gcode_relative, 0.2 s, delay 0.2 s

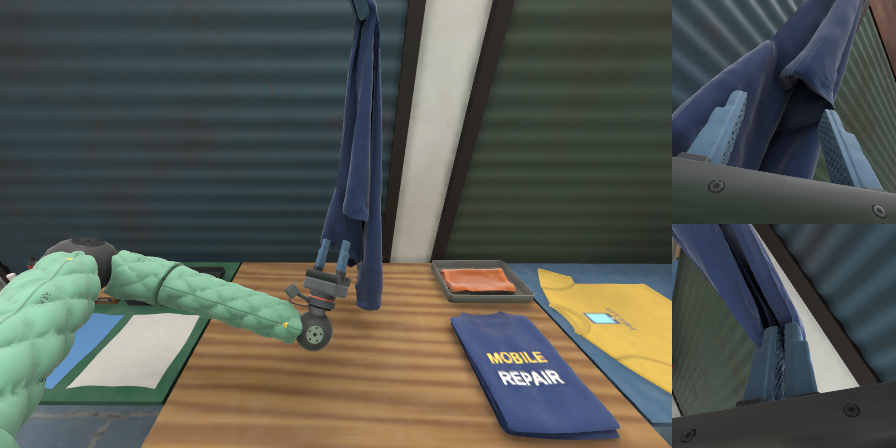R 745 -43 1667, 70 -38 -60, 66 66 35, 4. L 660 3 1189, 66 -24 71, -60 -73 31, 58. Base. Head 0 29. Camera 155 1 1532, 87 0 -49, 0 -100 0

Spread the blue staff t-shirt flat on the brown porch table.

T1 G91 G1 X0.0 Y0.0 Z0.0 A0.0 B0.0 C0.0 S0.0
T2 G91 G1 X2.5 Y-2.2 Z1.4 A3.6 B-3.2 C5.7 S58.0
